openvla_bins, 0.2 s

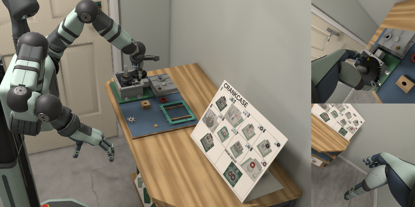R -175 143 1145, 0 81 59, 100 -3 5, 81, tips 13 -10 103, 18 89 104, 3 90 105, -11 90 102. L -78 -145 1921, 1 81 58, 16 58 -80, 69, tips 13 0 104, 20 -80 105, 5 -82 105, -9 -36 47. Base. Camera 1190, 0 -81 -58

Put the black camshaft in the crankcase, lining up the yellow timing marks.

128 128 128 128 128 128 255 128 128 128 128 128 128 128 128 128 128 128 128 114 116 142 128 81 94 170 128 128 128 128 128 128 128 128 128 128 128 128 128 128 128
